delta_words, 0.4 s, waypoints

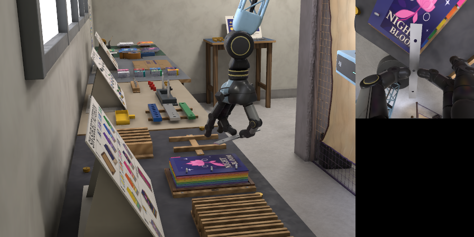R 174 420 1369, 0 100 0, -70 0 72, 14, tips 0 -22 158, 30 95 176, 0 16 160, -30 95 176. Camera 526, -1 26 97, 100 2 0

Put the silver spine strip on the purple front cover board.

R left 22 up 4 near 35 ccw 30 close 14t500506497i500500500m500492496r500500499
